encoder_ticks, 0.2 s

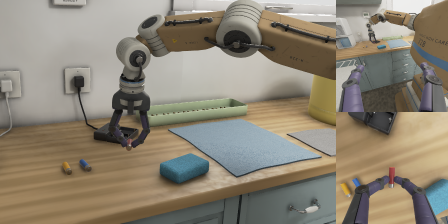R joints 115 34 131 41 49 55 21, 410 -670 55, -4 -16 -99, -91 40 -3, 8, tips 0 -13 145, 0 11 146. L joints 57 49 -31 116 -62 41 156, 313 101 218, -22 -95 -23, -97 23 -1, 126, tips 0 75 146, 0 -74 147. Torso joints 456. Camera 739 160 411, -44 -85 -29, -89 45 4
3355,2436,3542,2517,2605,2676,2287,8,0,-13,145,0,11,146,2692,2605,1693,3362,1339,2515,3819,126,0,75,146,0,-74,147,456

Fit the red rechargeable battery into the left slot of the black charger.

3370,2404,3396,2570,2679,2540,2182,0,0,-3,141,0,-2,140,2693,2605,1693,3362,1339,2515,3818,126,0,75,146,0,-74,147,456
